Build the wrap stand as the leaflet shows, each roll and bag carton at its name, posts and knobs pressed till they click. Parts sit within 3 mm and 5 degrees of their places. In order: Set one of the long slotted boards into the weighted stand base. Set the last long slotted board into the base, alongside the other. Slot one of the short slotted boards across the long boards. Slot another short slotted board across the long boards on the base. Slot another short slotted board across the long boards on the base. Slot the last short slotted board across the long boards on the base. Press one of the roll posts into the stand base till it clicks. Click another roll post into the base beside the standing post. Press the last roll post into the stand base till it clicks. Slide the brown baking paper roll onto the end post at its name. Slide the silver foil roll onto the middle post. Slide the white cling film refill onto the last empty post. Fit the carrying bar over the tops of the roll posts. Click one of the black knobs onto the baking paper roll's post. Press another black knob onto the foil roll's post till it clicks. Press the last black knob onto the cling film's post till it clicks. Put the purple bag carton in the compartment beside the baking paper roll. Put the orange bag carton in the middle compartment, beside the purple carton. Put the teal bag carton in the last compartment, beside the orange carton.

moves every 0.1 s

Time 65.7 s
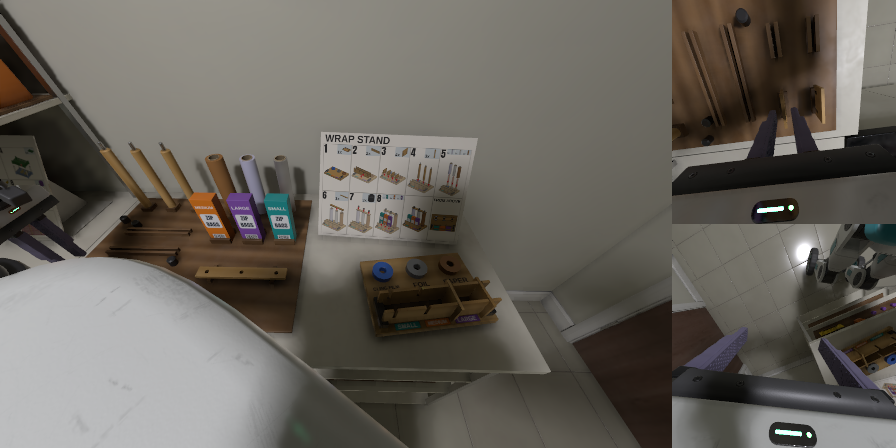C544 R620556233500600500416500555128e609501160 L343611327501600500499500400026e370536257 E534545

hold
hold
hold
L500506500
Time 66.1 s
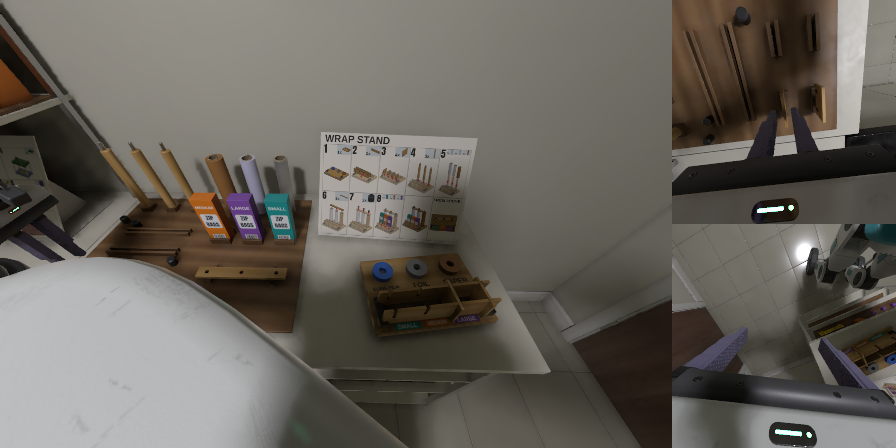C544 R620556233500600500416500555128e609501160 L343611327500600501499501400026e370536257 E534545

L500513500
L501517501
L501518501
L501516500
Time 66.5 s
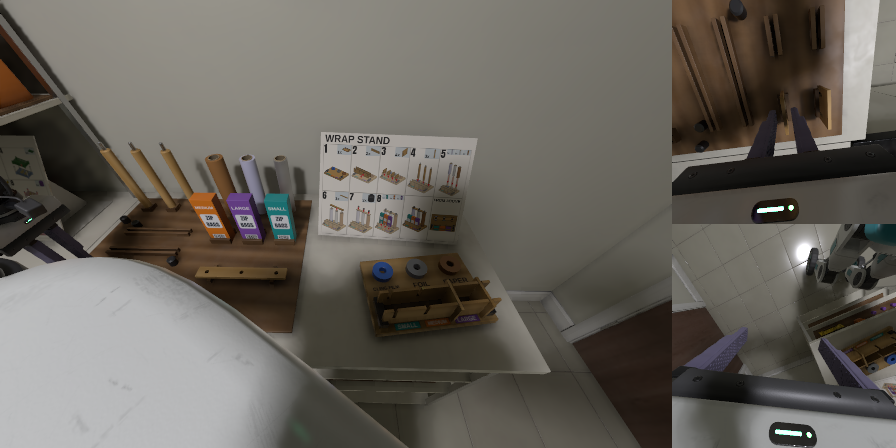C544 R620556233500600500416500555128e609501160 L343618327500600500499500400026e370537258 E534545

L500512500500500500474
L500507500
L500503500
hold
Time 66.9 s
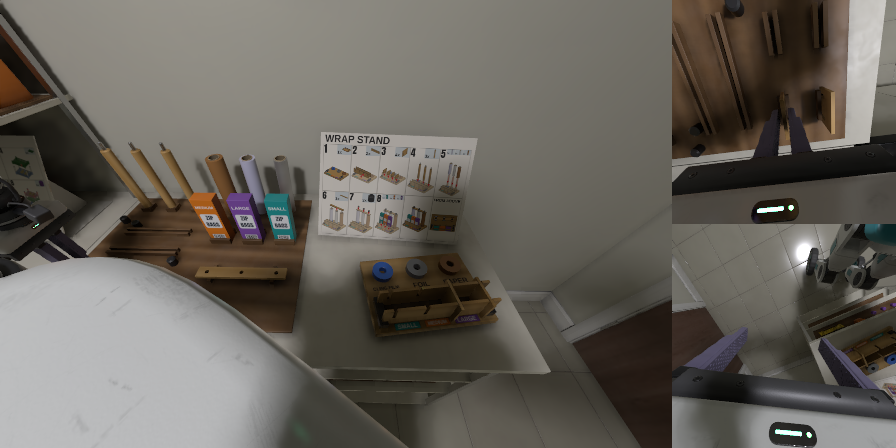C544 R620556233500600500416500555128e609501160 L344621327500600500499500400006e370538259 E534545

hold
hold
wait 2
L500491500
L500481501
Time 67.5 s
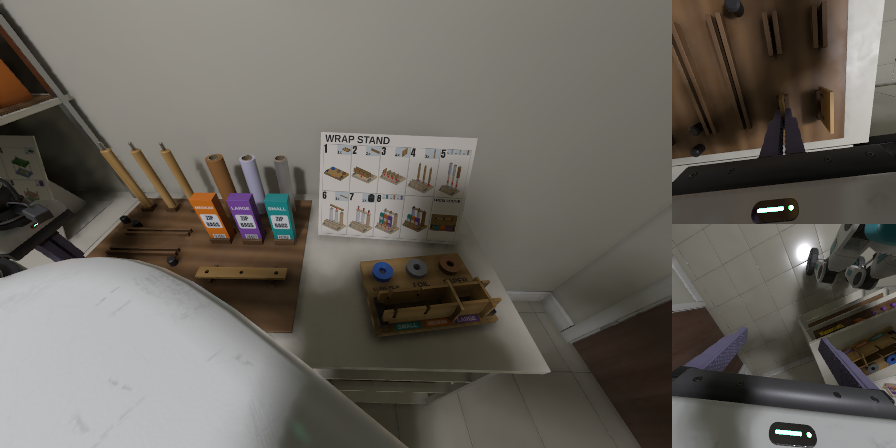C544 R620556233500600500416500555128e609501160 L344620327500600500499500400005e370538259 E534545

L504473502501499500500e500495495
L512471503501497500500e500494495
L526479505500494500500e500495496
L541488509499490500500
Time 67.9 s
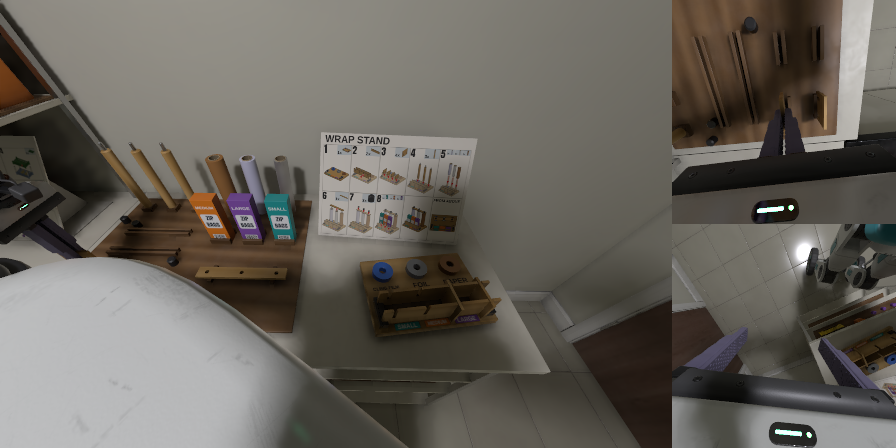C544 R620557233500600500416500555128e609501160 L349609329500600501504501400005e370535257 E534545

L549493510499488500500
L553495508500488499500
L555496504500487499500e500499502
L555496500500487499500e500501503
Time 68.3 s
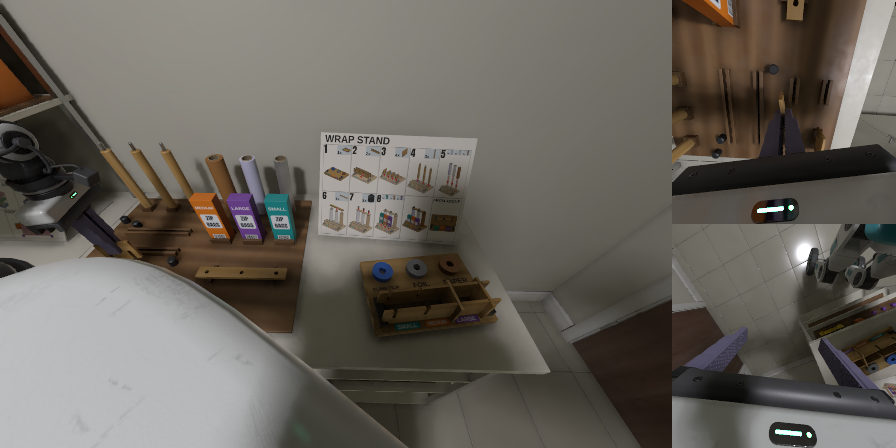C544 R620557233500600500416500555128e609501160 L372606333499600500523501403005e370533257 E534545

L554496498500487499500e500502505
L554495495500486499500
L554495494500486499500
L554496493500487499500
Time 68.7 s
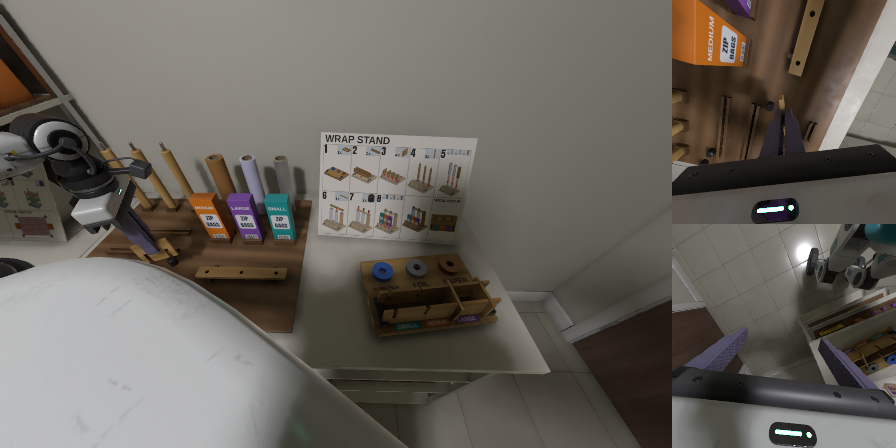C544 R620557233500600500416500555128e609501160 L396604331499600501542501409005e370533260 E534545

L555496494500487499500e501504520
L554496494500487499500
L554496495500487499500
L554496494499486499500
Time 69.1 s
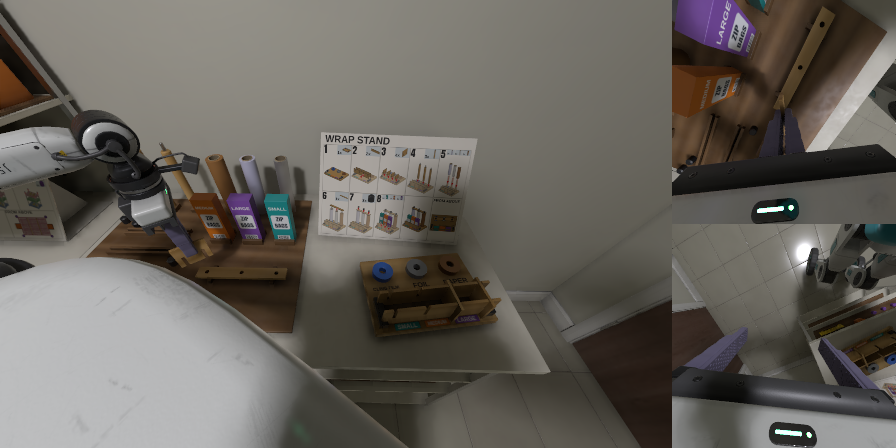C544 R620557233500600500416500555128e609501160 L420602329499600501558501419005e371533271 E534545

L554495494499486499500
L554495494500486499500
L554496493500487499500
L554496494500487499500
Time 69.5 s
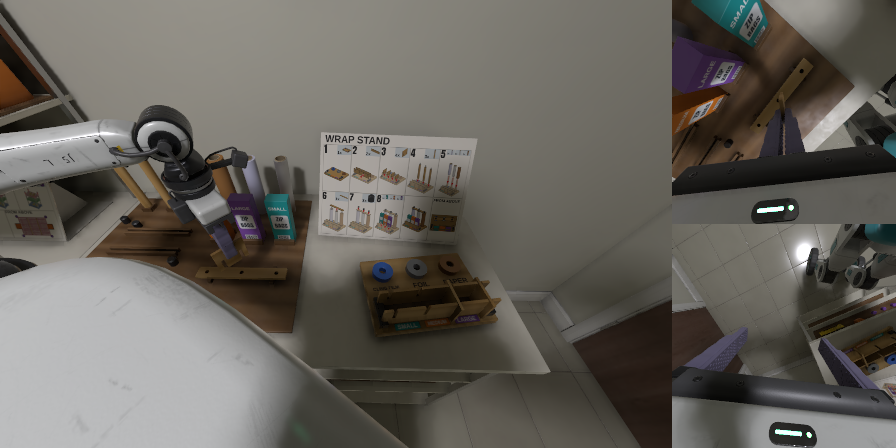C544 R620557233500600500416500555128e609501160 L444600326499600501574501432005e377535291 E534545

L554495494500486500500
L554495494500486500500
L554496494500487499500
L555496494500487499500e547503545
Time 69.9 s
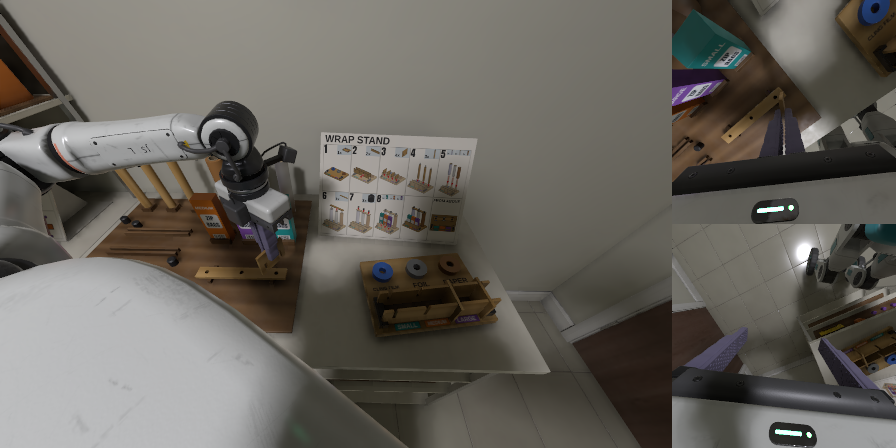C544 R620557233500600500416500555128e609501160 L467598324499600501586501448005e394538314 E534545

L555495494500486499500e552500540
L555495494500486499500e555499534
L554496494500487499500
L554496494500487499500
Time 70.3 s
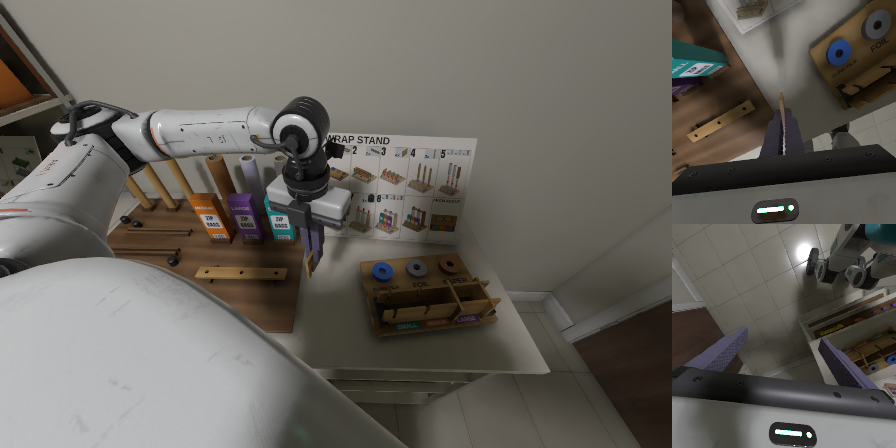C544 R620557233500600500416500555128e609501160 L492596322499600500594501467005e418538331 E534545

L554495494500487499500
L554495493500487499500
L554495491500487499500
L553496489501487499500
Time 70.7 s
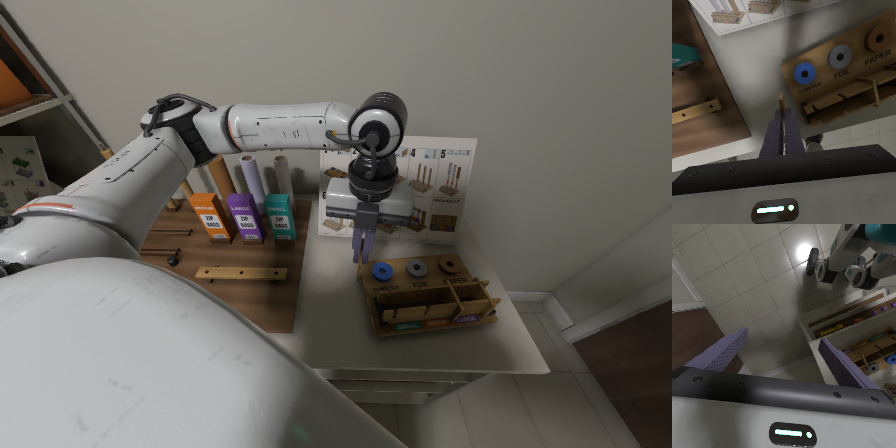C544 R620557233500600500416500555128e609501160 L515594319499600500599501486005e444538336 E534545

L552496485501488499500
L551496482500488499500e553493493
L548496480500488499500e549493490
L542498481500490499500e543495488
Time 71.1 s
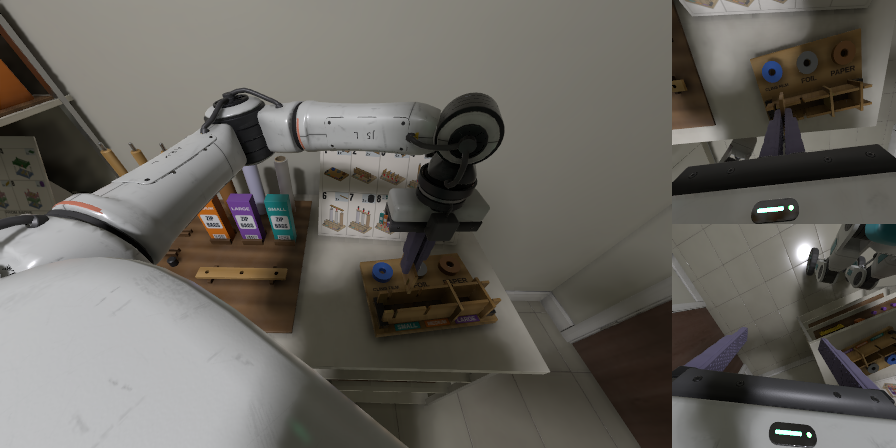C544 R620557233500600500416500555128e609501160 L538593311499600500600501505005e467535334 E534545

L529507486500493499500
L517515492500496499500
L507518497
L502517499
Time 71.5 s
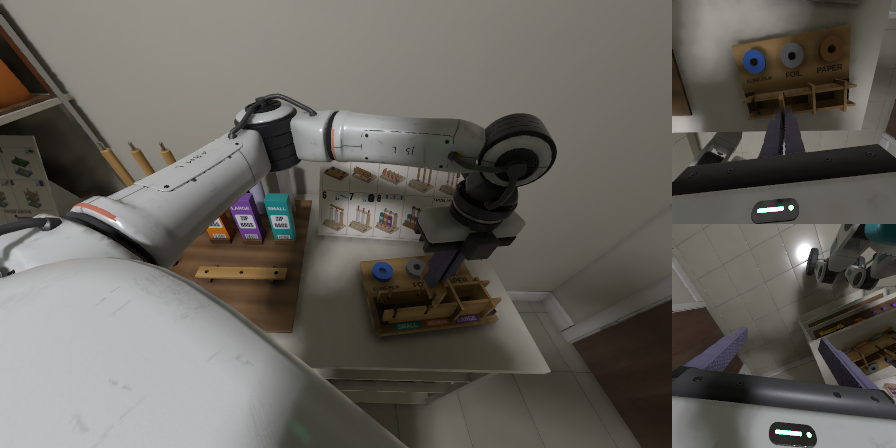C544 R620556233500600500416500555128e609501160 L547597307500600500599500512005e476537331 E534545

L500510500
hold
hold
L499503500
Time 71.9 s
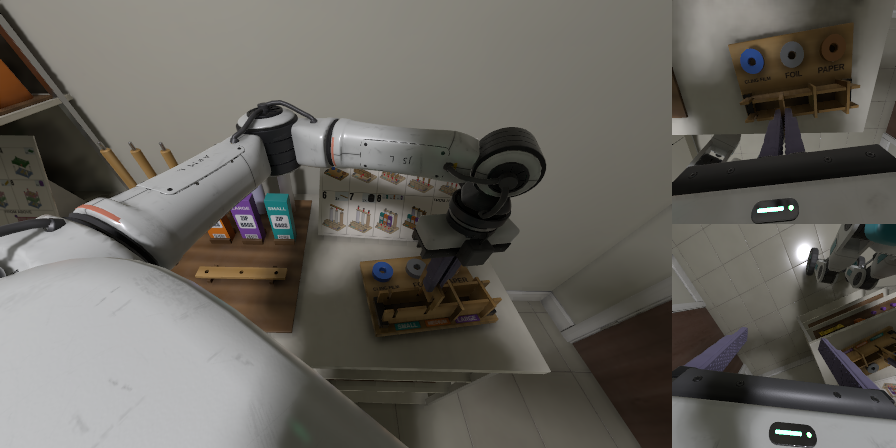C544 R620556233500600500416500555128e609501160 L547600307500600500599500512005e476538331 E534545

L499506500
L500508500
L500510500
L500513500
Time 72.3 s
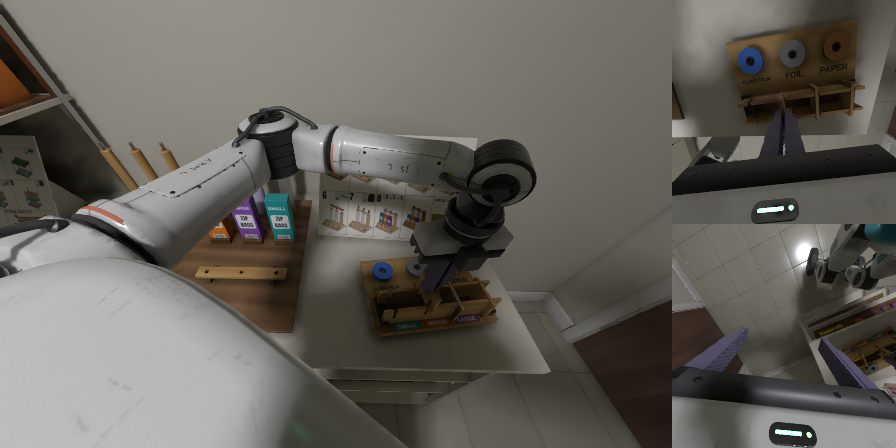C544 R620556233500600500416500555128e609501160 L547604307500600500599500512005e476540331 E534545

L500515500
L500516500
L500516500
L500516500
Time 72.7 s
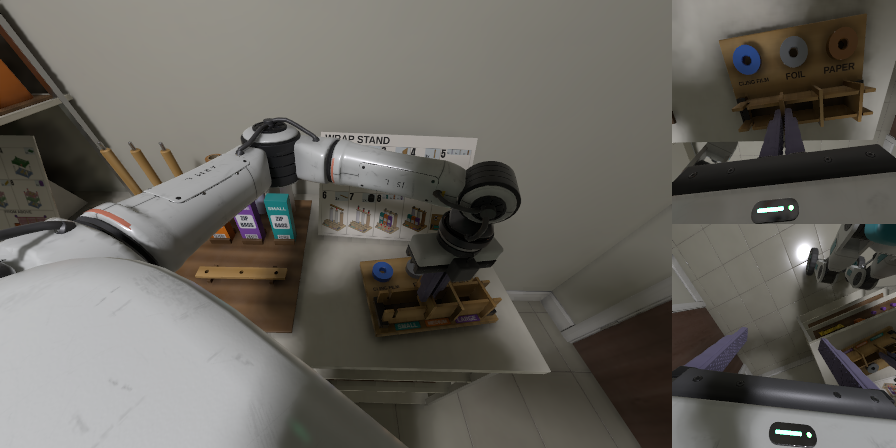C544 R620556233500600500416500555128e609501160 L547611307500600500599500512005e476543331 E534545

L500517500
L500516500
L500513500
L500508500
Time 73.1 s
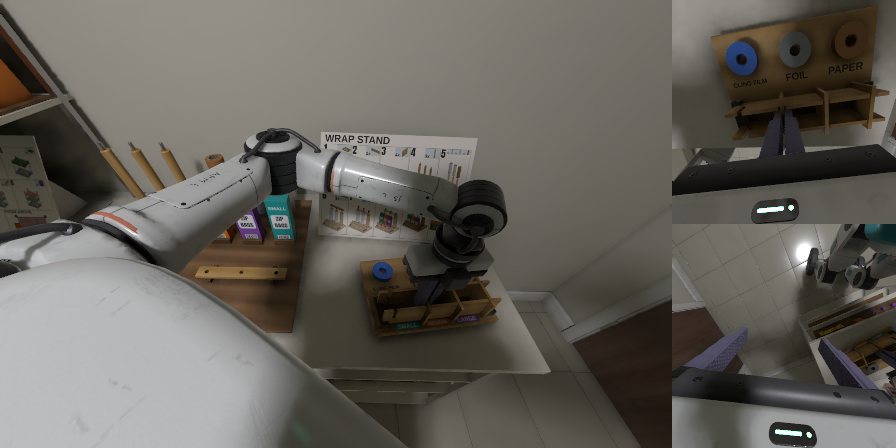C544 R620556233500600500416500555128e609501160 L547617307500600500599500512005e475547331 E534545

hold
hold
L500501500500500500517
hold
hold
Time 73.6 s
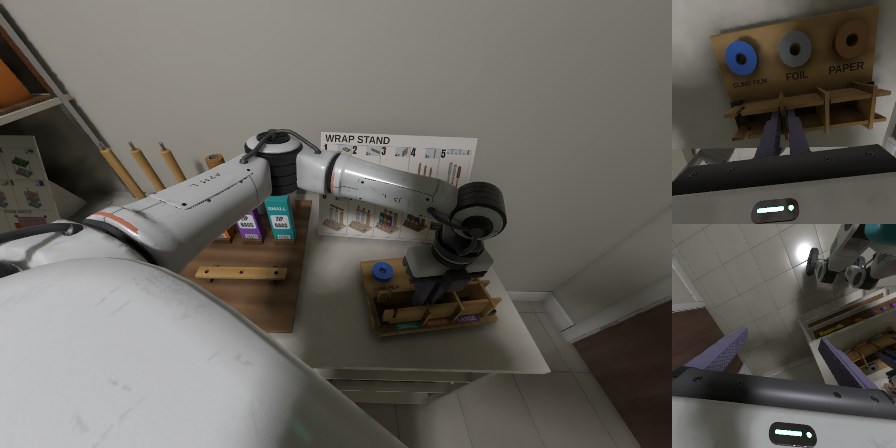C544 R620556233500600500416500555128e609501160 L547618307500600500599500512021e476547331 E534545

hold
hold
hold
L500494500
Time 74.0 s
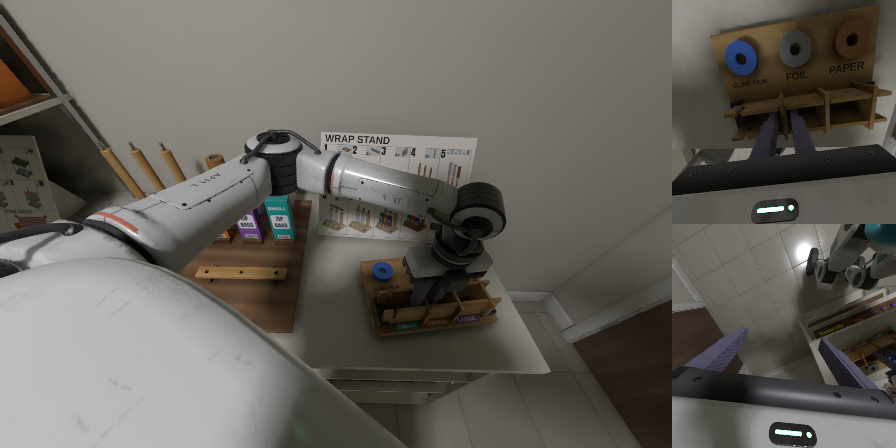C544 R620556233500600500416500555128e609501160 L547617307500600500599500512022e476547331 E534545

L500485500
L496477503500501500500
L489474508500503500500
L479479516500505500504
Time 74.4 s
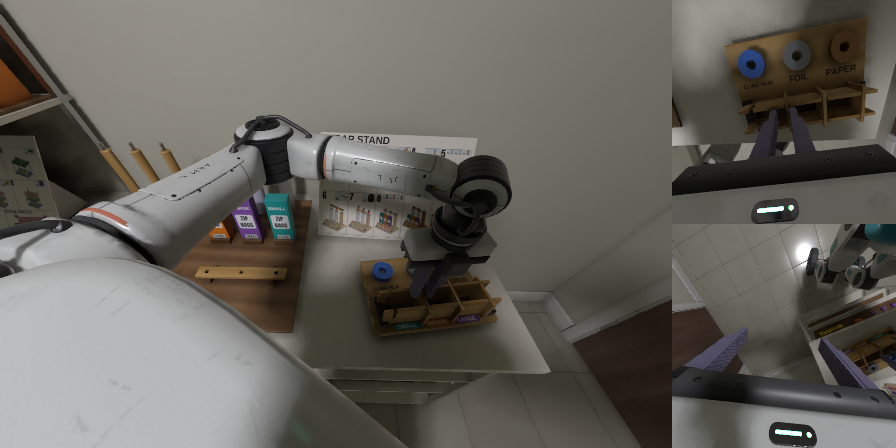C544 R620556233500600500416500555128e609501160 L543608310500600500600500509022e473543332 E534545

L467489524500508500500
L458494529500510501500
L453497528500511501500
L451498523500512500500
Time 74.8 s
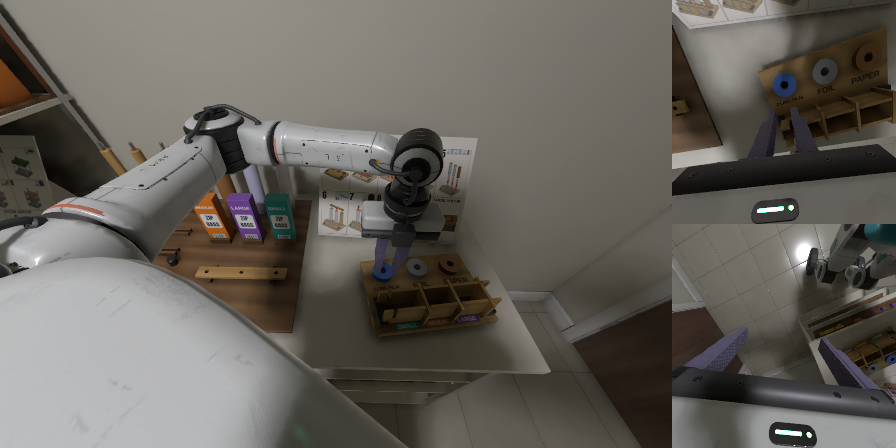C544 R620556233500600500416500555128e609501160 L524605321500600501600500494026e454541336 E534545

L449499517499513500500
L447500511500513501500
L446501506500513501500
L445501502500513501500
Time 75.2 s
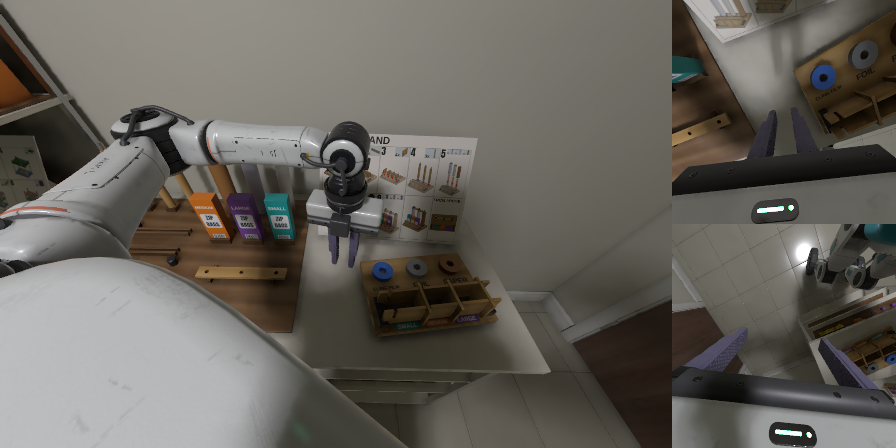C544 R620556233500600500416500555128e609501160 L501605325501600500596499474026e429541334 E534545

L445501501500513501500
L445501501500513501500
L445501501499513501500
L445501501499513501500
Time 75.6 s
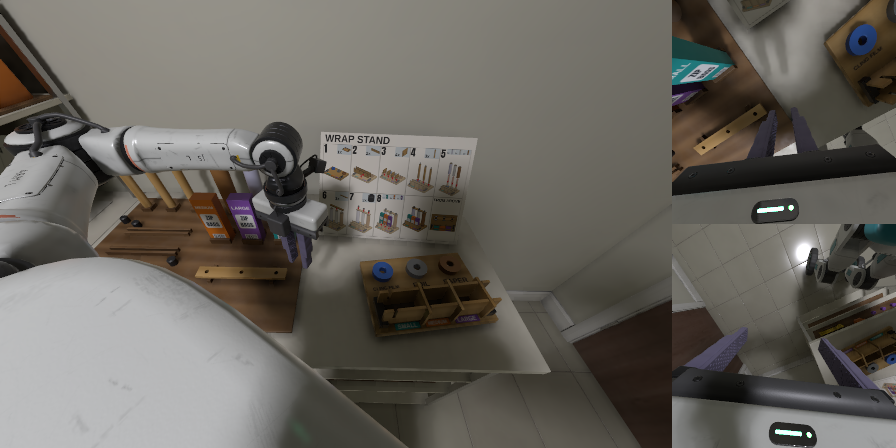C544 R620556233500600500416500555128e609501160 L477605325501600500589500455026e404540323 E534545

L446502501500513501500
L446502501500513501500
L445501501500513501500
L445501501500513500500
